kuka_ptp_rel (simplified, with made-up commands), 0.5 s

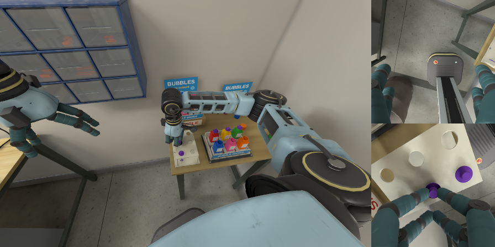R joints 71 45 -77 115 -103 95 113, 416 -137 104, 1 0 -100, -71 70 0, 8, tips 19 -11 131, 19 12 131, -19 6 130, -19 -6 130. L joints 119 44 -93 105 -65 100 -27, 423 154 316, 0 0 -100, 0 -100 0, 112, tips 19 66 131, 19 -66 131, -19 -66 131, -19 66 131. Torso joints 659. Base. Camera 123 -36 576, 58 -30 -76, -46 -89 0

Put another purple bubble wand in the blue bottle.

R: PTP_REL {A1 7.24, A2 0.85, A3 5.18, A4 1.17, A5 9.32, A6 7.14, A7 0.95}
R: GRIP(0.0)
L: PTP_REL {A1 -0.10, A2 0.04, A3 -0.07, A4 0.15, A5 -0.10, A6 -0.15, A7 0.06}
SET_torso({t1 1.3})
